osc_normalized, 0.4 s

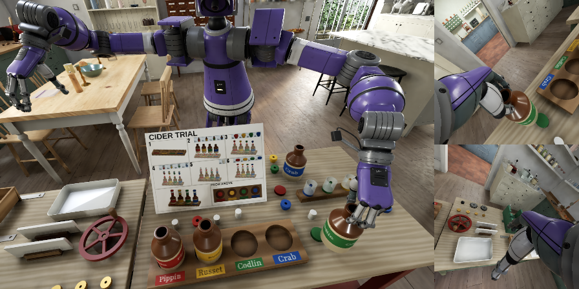R 517 -395 410, 0 0 -100, 100 -6 0, 96, tips 15 -12 123, 21 106 124, 4 106 125, -13 107 122. L 508 490 191, 0 0 -100, -100 -7 0, 27, tips 15 -26 124, 26 -69 125, 5 -68 125, -10 -42 56. Base. Camera 871 262 643, -74 -26 -62, -30 95 -4

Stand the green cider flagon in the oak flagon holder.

[0.000, 0.000, 0.000, 0.000, 0.000, 0.000, -1.00, 0.000, 0.000, 0.000, 0.000, 0.000, 0.000, 0.000, 0.000, 0.000, 0.000, 0.000, 0.000, 0.168, -0.551, 0.038, -0.002, 0.009, -0.261, 0.74, 0.000, 0.000, 0.000, 0.000, 0.000, 0.000, 0.000, 0.000, 0.000, 0.000, 0.000, 0.000, 0.000, 0.000, 0.000]
